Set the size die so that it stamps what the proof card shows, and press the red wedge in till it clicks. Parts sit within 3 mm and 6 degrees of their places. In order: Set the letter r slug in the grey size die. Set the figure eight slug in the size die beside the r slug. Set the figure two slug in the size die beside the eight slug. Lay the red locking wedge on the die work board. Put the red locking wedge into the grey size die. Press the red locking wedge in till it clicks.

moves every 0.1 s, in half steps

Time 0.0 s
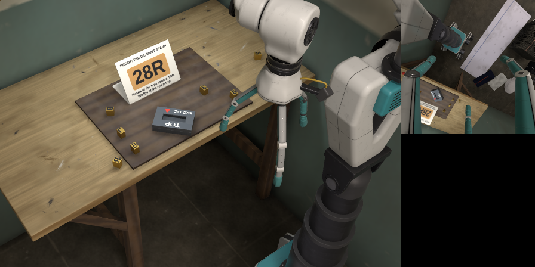C549 R539702420500600500419500441175t500404700i583548700m417548700e576607498

R502498498
B500503500
B500512500
R499500496 B499524500
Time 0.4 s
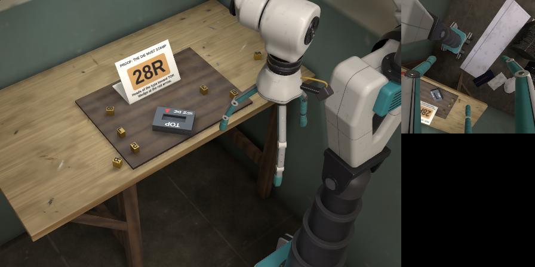C549 R538701419499600499419499441175t500404700i583548700m417548700e575607497

B499536500
B498546500
B498555500
B498562500
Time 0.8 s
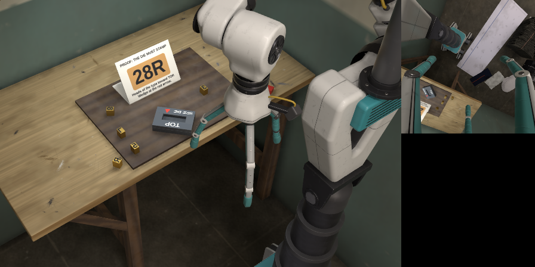C549 R524702408500600500419500441175t500404700i583548700m417548700e559608484

B498566500
B498568500
B498568500
B498566500
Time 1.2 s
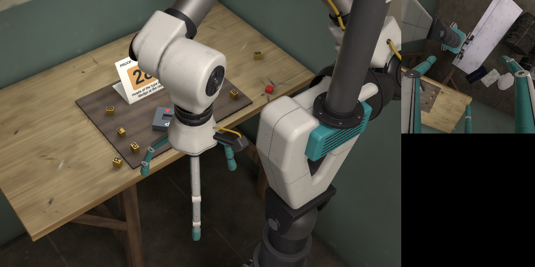C549 R498702388500600500419500441175t500404700i583548700m417548700e537607468

B498562500
B498556501
B498548501
B498538500
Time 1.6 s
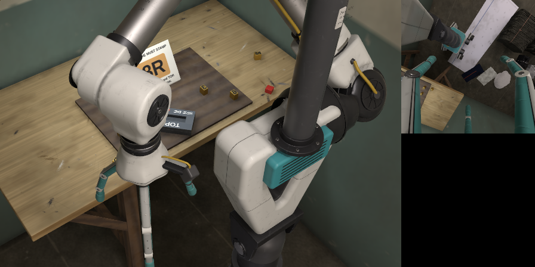C549 R480702374501600500419500441175t500404700i583548700m417548700e519607455

B499527500
B500515500
hold
hold
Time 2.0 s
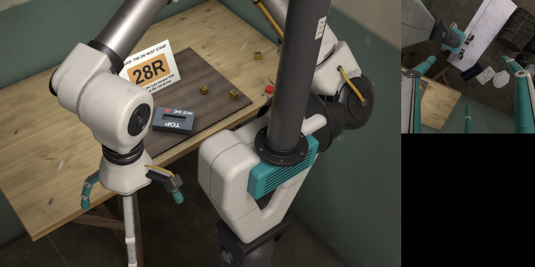C549 R476702371500600500419500441175t500404700i583548700m417548700e514606451

hold
hold
hold
hold
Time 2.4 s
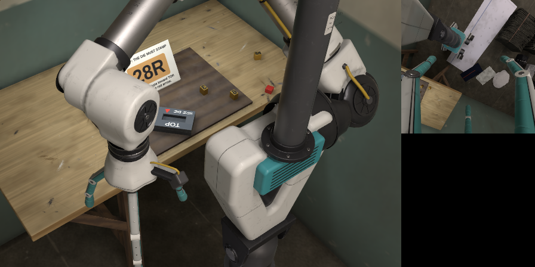C549 R477702372500600500419500441175t500404700i583548700m417548700e514607450

hold
hold
hold
hold
R498512511500504500500t500505500i495497500m505497500
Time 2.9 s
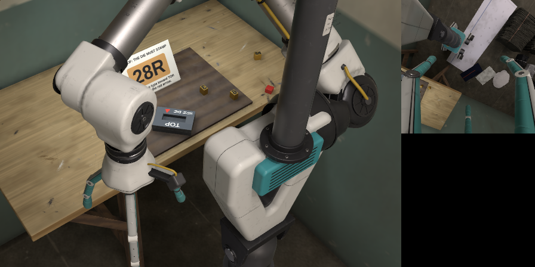C549 R476702372500600500419500441175t500404700i583548700m417548700e513607450

R493528524500510500500t500511500i491495500m509495500
R486550546500516500500t500512500i490494500m510494500
R480566564500522500500t500511500i491495500m509495500e498514537
R477582581500528500500t500511500i490495500m510495500e498518546
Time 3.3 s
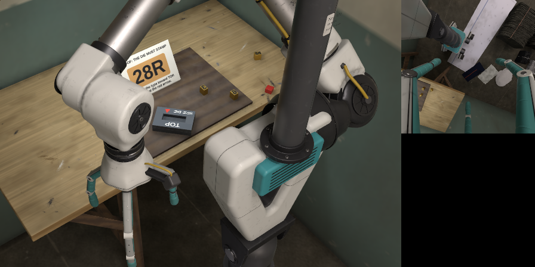C549 R474708378500600500415500447152t500418700i571541700m429541700e513609454

R475592590500530500500t500511500i491495500m509495500e498520546
R475600596500532500500t500511500i491494500m509494500e495524548
R473602598500534500500t500511500i491494500m509494500
R473602598500534502500t500511500i490494500m510494500
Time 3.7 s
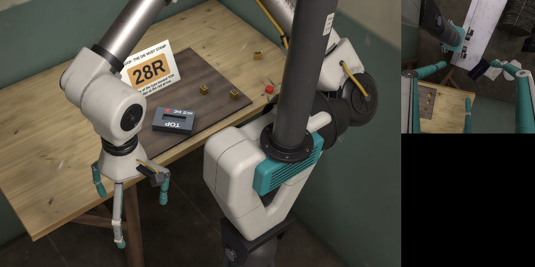C549 R470724393501600499407500463123t500433700i559534700m441534700e512612462

R473602598502534502500t500511500i490495500m510495500
R473600598502534502500t500511500i490495500m510495500e486534538
R471602597502534500500t500511500i490494500m510494500e486536536
R471600597500534500500t500512500i490494500m510494500e484542538
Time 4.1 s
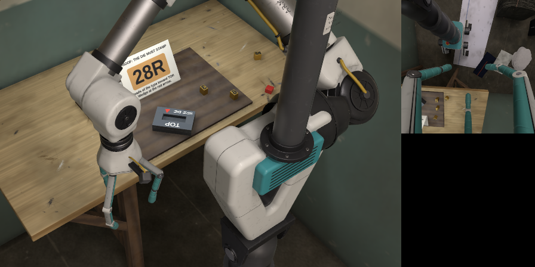C549 R465740409500600500402500481093t500448700i546527700m454527700e510618468

R471602597500534500500t500512500i490494500m510494500e480562556
R471602599500534502500t500512500i490494500m510494500e479574562
R471602599502534502500t500512500i489494500m511494500e482590576
R471602599502534502500t500512500i489494500m511494500e486592573
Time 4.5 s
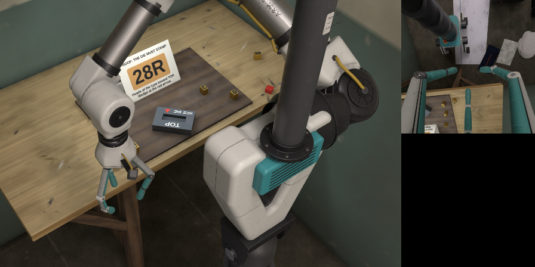C549 R460757425500600499400500500062t500464700i533519700m467519700e507629478

R471602597502534502500t500506500i489494500m511494500e491602576
R471600599502534502500t500506500i495497500m505497500
R472596601502536500500t500501500e505598569
R474584611502544500500t500509498i492495498m508495498e518590570
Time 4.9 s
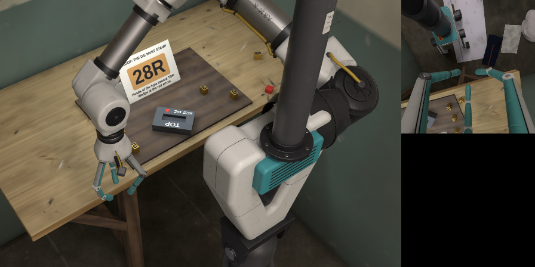C549 R456773441500600500402500519043t500473700i524514700m476514700e506644489

R478568622500550500500t500502500i498499500m502499500e530574567
R481544632500558502500t500506499i493496498m507496498e547562571
R484524639502564502500t500497501i502501501m498501501e557556571
R485510641502568502500e566560573
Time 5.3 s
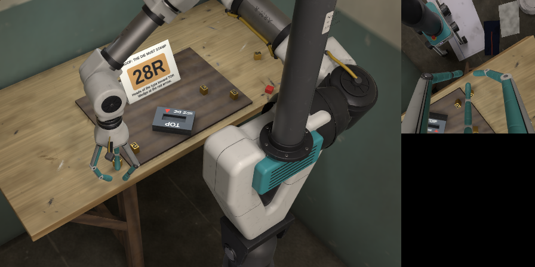C549 R452782461500600499412501547030t500478699i518511698m482511699e512656501

R487508640502568500500e561552562
R489520623502560500500m498501500e548556549
R490534601502550500500e535564537
R494544563502532500500e520560524
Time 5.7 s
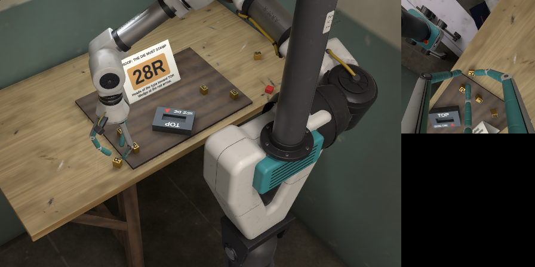C549 R450785482500600500433501574037t500474700i521512700m478513700e520665510

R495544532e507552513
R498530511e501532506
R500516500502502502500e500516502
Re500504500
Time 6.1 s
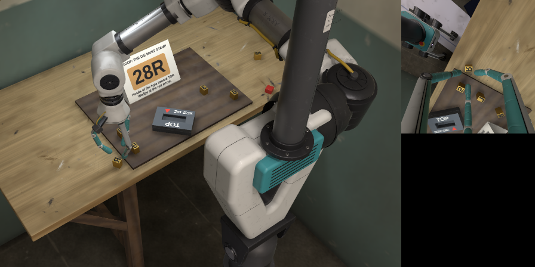C549 R450790487500600500439500579038t500474700i521512700m478513699e521671511

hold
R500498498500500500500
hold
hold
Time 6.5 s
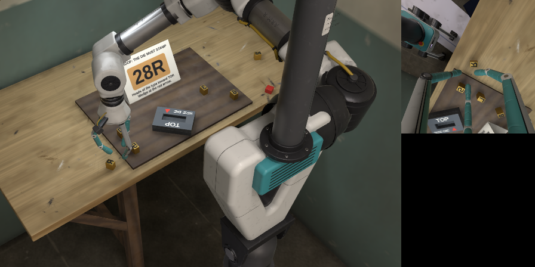C549 R450791487500600500439500579038t500474700i521512700m478513699e521671511

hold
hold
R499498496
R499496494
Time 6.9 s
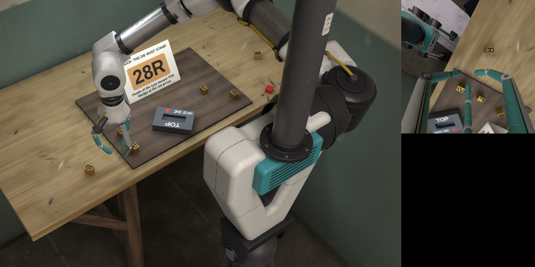C549 R450791487500600500439500579038t500474700i521512700m478513699e521671511

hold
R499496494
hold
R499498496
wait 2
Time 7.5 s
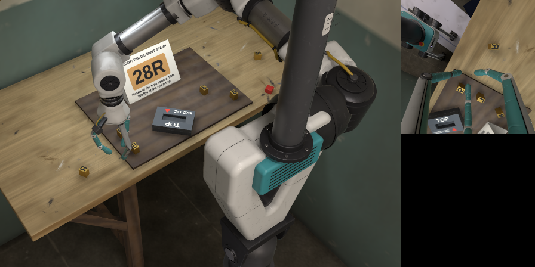C549 R449790486500600500439500579038t500474700i521512700m478513699e521671511

R497482497
R490466494
R468454487500502500500
R443456476500504500500
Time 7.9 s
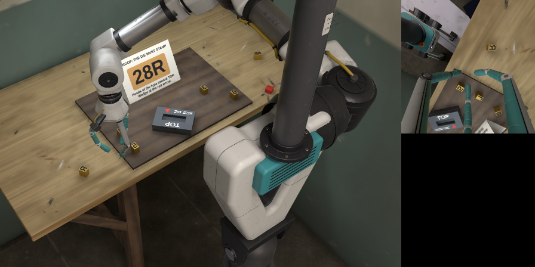C549 R448787486500600500439500579038t500474700i521512700m478513699e521669511

R412468463
R394484456500504500500
R398510456500504500500
R414530464e432546444
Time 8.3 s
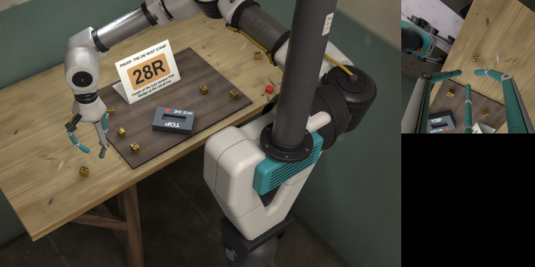C549 R433783480500600500441500581038t500474700i521512700m478513699e510672503

R445542476
R471542488502502502500
R490528494
R497514497
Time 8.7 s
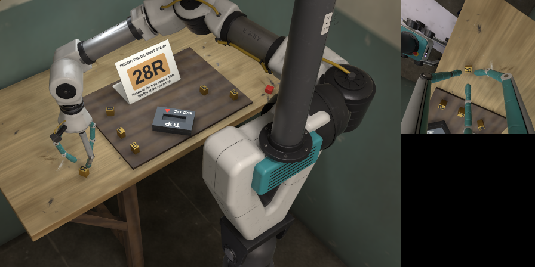C549 R426789477501600500442500581038t500474700i521512700m478513699e504678497

hold
hold
hold
R500518498500498500500
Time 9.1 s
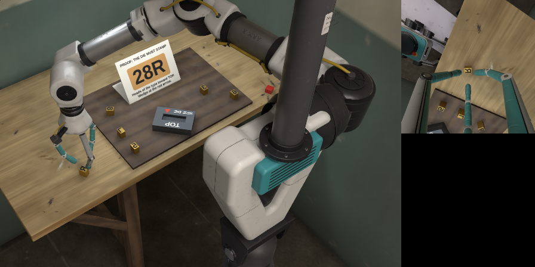C549 R426791477500600500442500581038t500474700i521512700m478513699e504678497

R500534498500496500500
R502548498
R500546498500496500500
R502534498500496500500
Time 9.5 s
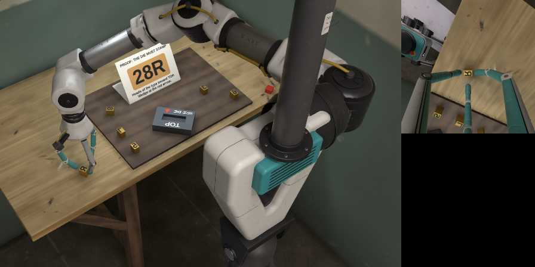C549 R426797477500600500441500580038t500474700i521512700m478513699e503683497

hold
hold
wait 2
Rt500506500i495497500m504498500
hold
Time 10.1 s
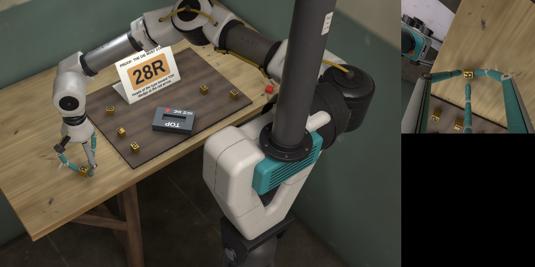C549 R426799477500600500439500580037t500475700i521512700m478513699e503684496

Rt500506500i495497500m504498500
Rt500504500i497498500m504497500
Rt500504499i495497498m504498499
Rt500505498i492495497m506497498
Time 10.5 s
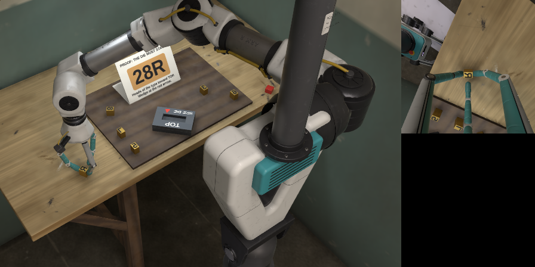C549 R426799477500600500439500580025t500481700i516510700m484509699e503684496

R500488498
R500470498t500507498i493493498m504497499
R500442498500502500500
R504414499500508500500i495492498
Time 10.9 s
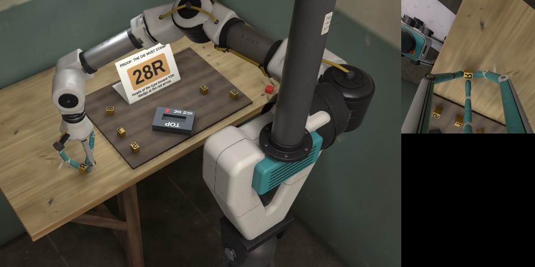C549 R426797477500600500439500580019t500482699i514511699m489506698e503682497

R514410507500526500500
R529428518500556500500
R543456527500582500500t500505499i495492498m499501500
R551480536500598500500i496492498e537456528
